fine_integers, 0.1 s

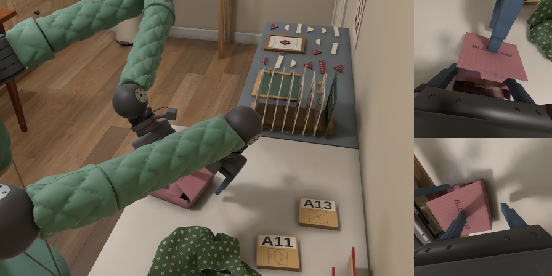R 786 143 56, -44 5 -90, 89 -10 -44, 80. L 691 159 45, 57 -8 -82, -11 -99 2, 108. Camera 1096 -619 765, -30 76 -58, 93 37 0
78595,14329,5578,-20611,-18499,4339,7956,69055,15936,4543,29430,-1548,9347,10834

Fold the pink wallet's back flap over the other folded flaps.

77076,14474,4744,-19978,-17919,5185,7964,69178,15979,4021,29464,-1504,9292,10839
